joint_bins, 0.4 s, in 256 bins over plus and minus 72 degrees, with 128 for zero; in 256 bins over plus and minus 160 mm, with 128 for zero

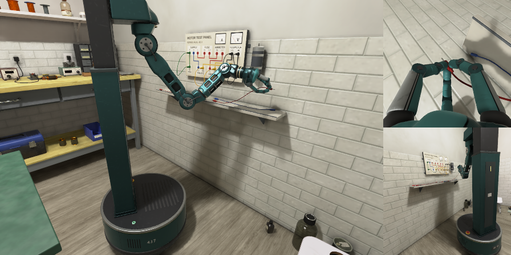R joints 10 29 105 -49 -60 -102, 672 -197 949, 82 -28 -50, 0 87 -50, 6, tips 0 -8 149, 11 6 152, -12 7 151. Torso joints 518. Base. Camera -40 -1054 1133, 30 88 -37, 95 -32 1

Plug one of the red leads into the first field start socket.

135 130 158 156 112 148 0 128 128 128 128 128 128 128 128 128 128 128 128 128
